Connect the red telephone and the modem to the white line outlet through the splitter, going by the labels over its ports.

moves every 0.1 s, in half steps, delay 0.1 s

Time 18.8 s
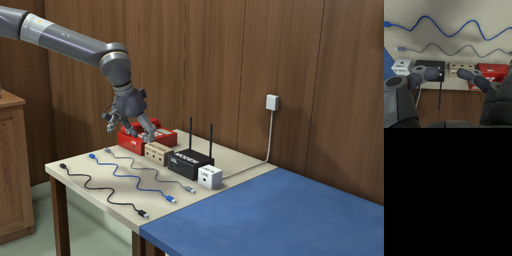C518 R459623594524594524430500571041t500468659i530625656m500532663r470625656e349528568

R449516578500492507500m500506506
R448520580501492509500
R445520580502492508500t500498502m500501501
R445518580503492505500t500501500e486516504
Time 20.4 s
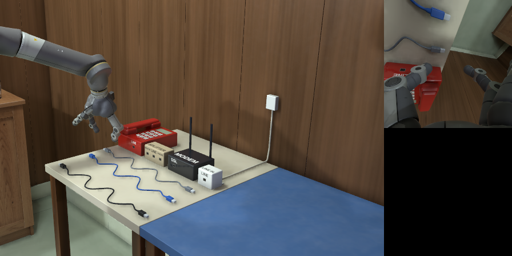C518 R420641653501594534416482551069t500453673i530625656m500545676r470625656e346542572

R500534500
R499532498
R499526498
R492514491
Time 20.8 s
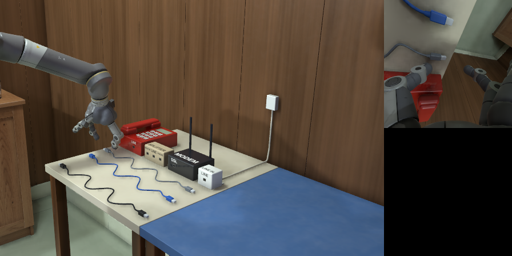C518 R420648653500594534416482551069t500453673i530625656m500545676r470625656e347546573

R481504481
R474504476
R471504475t500499501
R476504475
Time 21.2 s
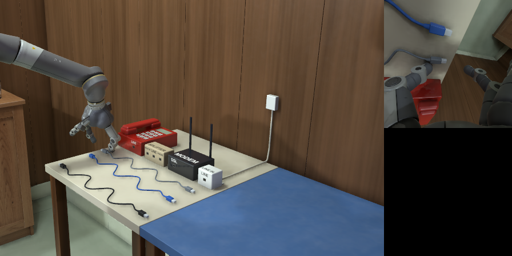C518 R416650650501594535416482551068t500454673i530625656m500545676r470625656e343545572

R479502480t500498501e478496495
R489494490
R497484499
R504468502
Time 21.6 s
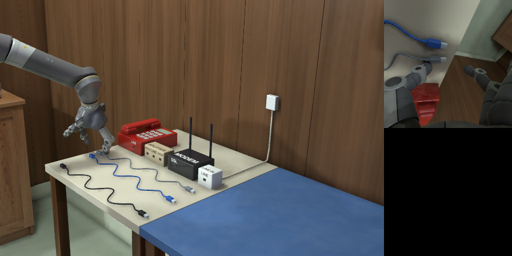C518 R412649646501594535416482551070t500453674i530625656m500545676r470625656e338543571

R504460502t500501500
R503474501
hold
R500500500
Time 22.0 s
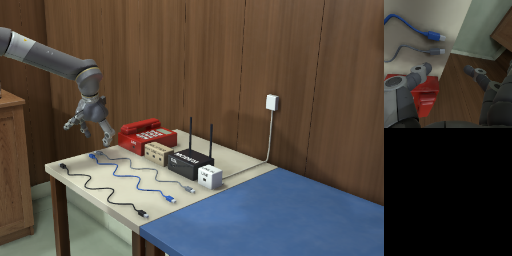C518 R413643647501594535416482551070t500452674i530625656m500545676r470625656e339539570

hold
Rt500503495m500495494
R501494497501496497500t500508490m500488485
R501490497500490493500t500511485m500489486
